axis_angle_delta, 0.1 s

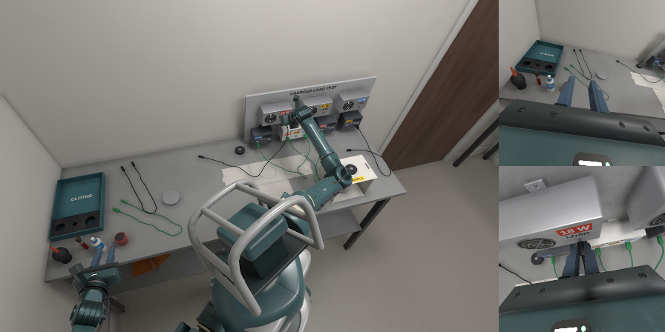R 294 -759 205, 46 -43 -77, -68 -73 1, 11. L 476 148 273, 64 -67 -38, -72 -70 1, 27. Base. Camera -48 211 1139, 29 -54 -79, -85 -52 3

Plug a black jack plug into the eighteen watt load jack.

right position: 0.3 -0.3 0.0; rotation: -0.78 -0.58 -0.24 0.4; gripper: 0.0
left position: 0.0 -0.1 0.0; rotation: 0.44 0.90 0.03 0.1
base: 0.0 0.0 0.0
